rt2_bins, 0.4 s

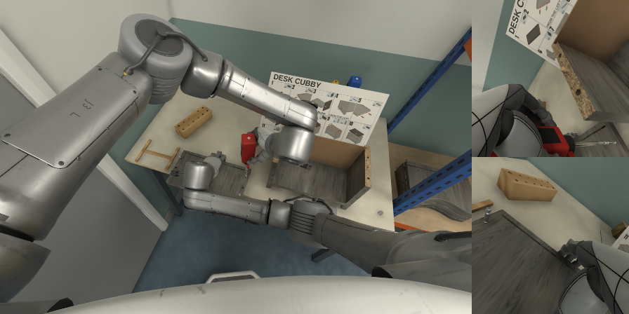R 552 55 806, -3 1 -100, 93 -37 -3, 104, tips 6 -37 116, 25 137 117, 7 137 118, -11 135 116. L 526 -91 982, 4 52 -86, -99 14 4, 36, tips 14 -24 134, 22 -77 136, 6 -75 135, -10 -73 131. Base. Head -5 56. Camera 127 -7 1573, 56 -5 -83, -9 -100 0

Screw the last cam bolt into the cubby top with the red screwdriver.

0 128 128 128 128 128 128 0 128 128 128 128 128 128 128 128 128 128 128 128 128 129 125 128 128 128 205 128 128 127 128 128 128 128 128 128 128 128 128 128 128 128 128 128
